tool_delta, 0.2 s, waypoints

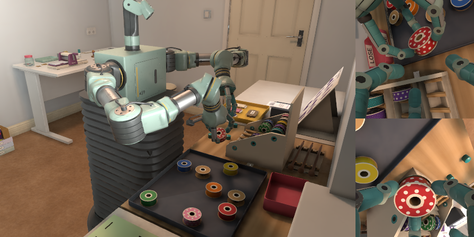R 156 460 949, 25 87 42, 22 -47 85, 48, tips 0 -32 146, 28 17 146, -28 16 146. L 191 405 1020, 3 74 -67, -90 31 30, 52, tips 0 53 147, 21 -12 147, -21 -12 147. Base. Camera 594, 0 39 92, 100 -1 0

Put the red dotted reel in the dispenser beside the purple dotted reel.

R488521480473492499485t500511497i487492495m513493495 L524518519499515493501t500500500i500500500m501500500 B500500500
